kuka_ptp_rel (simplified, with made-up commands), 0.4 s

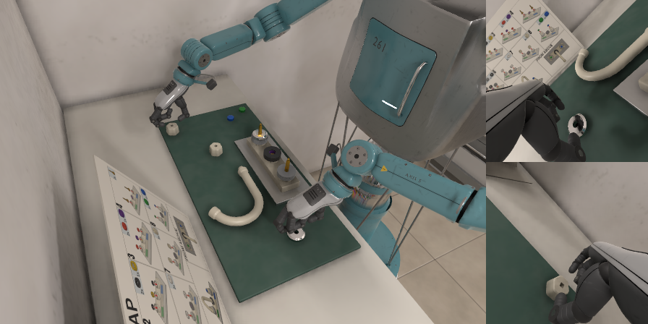R joints 38 37 -35 76 38 -53 14, 584 -317 841, 0 0 -100, 99 11 0, 26, tips 16 18 106, 16 75 108, 6 44 74. L joints 49 43 -81 115 13 -72 79, 430 157 838, 0 0 -100, -100 2 0, 31, tips 16 -15 107, 16 -79 108, 6 -44 74. Torso joints 357. Base. Camera 754 497 1480, -33 -64 -70, -90 43 3

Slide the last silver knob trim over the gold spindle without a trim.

R: PTP_REL {A1 -0.01, A2 -0.01, A3 -0.01, A4 0.09, A5 -0.08, A6 -0.06, A7 0.08}
R: GRIP(26.5)
L: PTP_REL {A1 -0.92, A2 -0.31, A3 -0.08, A4 -1.54, A5 -0.92, A6 0.69, A7 0.65}
